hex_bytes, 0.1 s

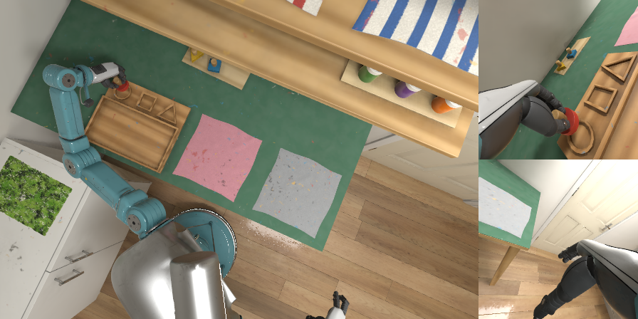R 271 936 -369, 0 100 0, 80 0 60, 96, tips 15 -12 123, 21 106 124, 4 106 125. L -433 983 390, 0 100 0, -71 0 -70, 12, tips 16 -32 125, 21 -58 125, 4 -59 126. Base. Camera 1932, 0 99 11, 100 0 0

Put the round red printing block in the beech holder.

8008008008008008000008008008008008008008008008007E285187E800800800FF0800800800800800800800800800800800800
